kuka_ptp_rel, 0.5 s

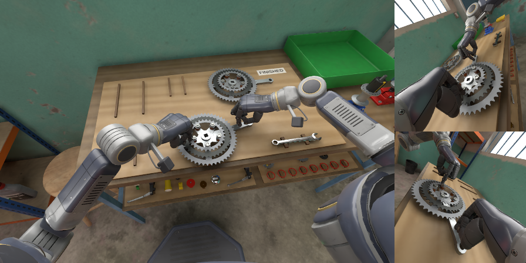R joints 74 67 -93 89 120 -60 -66, 455 -206 30, 4 34 -94, 37 87 33, 0, tips 21 44 81, 20 36 118, 6 44 74, -10 40 66, -23 39 60. L joints 48 31 -83 119 37 -62 4, 402 -30 51, 14 -31 -94, -62 71 -33, 0, tips 21 -45 80, 17 -47 124, 6 -44 74, -10 -40 67, -22 -39 60. Torso joints 508. Base. Camera 99 -11 538, 55 -8 -83, -15 -99 0

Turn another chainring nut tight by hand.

R: PTP_REL {A1 0.14, A2 0.06, A3 0.03, A4 0.18, A5 0.02, A6 -0.02, A7 0.07}
R: SET_index({index_x 0.3, index_y 1.0, index_z -0.3})
L: PTP_REL {A1 -7.79, A2 0.91, A3 2.73, A4 -2.05, A5 -3.86, A6 0.31, A7 4.69}
L: SET_index({index_x 0.4, index_y -1.5, index_z 0.2})
